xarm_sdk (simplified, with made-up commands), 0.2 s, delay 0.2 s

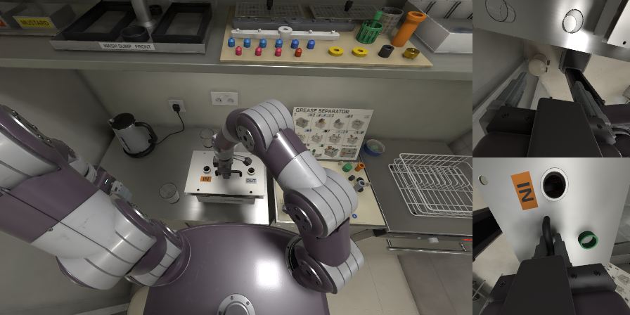R 392 56 203, 0 -1 -100, 100 -2 0, 16. L 219 401 357, 1 0 -100, 0 -100 0, 94. Base. Camera 13 5 903, 55 1 -83, 3 -100 0
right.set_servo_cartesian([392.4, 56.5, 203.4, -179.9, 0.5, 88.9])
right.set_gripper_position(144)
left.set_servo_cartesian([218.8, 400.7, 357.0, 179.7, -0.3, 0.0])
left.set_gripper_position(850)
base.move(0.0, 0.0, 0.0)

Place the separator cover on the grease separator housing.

right.set_servo_cartesian([392.9, 56.9, 195.7, -180.1, 0.4, 89.0])
right.set_gripper_position(0)
left.set_servo_cartesian([218.7, 400.4, 357.1, 179.7, -0.3, 0.0])
